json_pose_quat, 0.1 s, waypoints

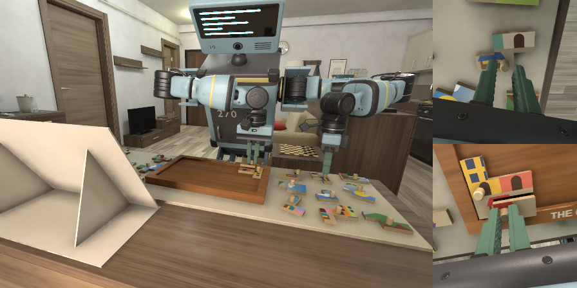R 402 107 60, 1 -1 -100, -1 -100 1, 11. L 375 344 48, 0 0 -100, -97 23 -1, 20. Base. Camera 1079 165 296, -93 -26 -26, -27 96 2
{"right": {"position": [0.402, 0.107, 0.060], "rotation": [0.003, 1.000, -0.003, 0.004], "gripper": 0.011}, "left": {"position": [0.375, 0.344, 0.048], "rotation": [0.001, -0.619, 0.785, -0.003], "gripper": 0.020}, "base": [0.000, 0.000, 0.000]}

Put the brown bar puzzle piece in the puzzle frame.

{"right": {"position": [0.403, 0.107, 0.058], "rotation": [0.000, 1.000, 0.001, 0.004], "gripper": 0.000}, "left": {"position": [0.375, 0.344, 0.045]}}
